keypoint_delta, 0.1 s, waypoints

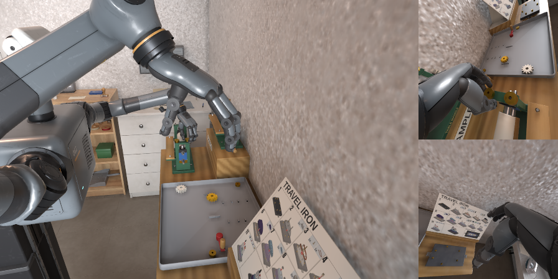R -18 185 406, 0 100 0, 98 0 -21, 96, tips 17 -13 122, 29 106 123, 6 107 125, -18 107 121. L -108 580 1193, -2 100 0, -77 -1 64, 30, tips 17 -24 123, 26 -71 124, 6 -70 124, -13 -40 63. Base. Camera 775, 0 44 90, 100 -1 0

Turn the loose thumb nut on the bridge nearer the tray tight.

R500500499500501501500501501t500500500r500500500 L499499500499500485506499513t500501500i500501501m500500500r500500502 B500500500
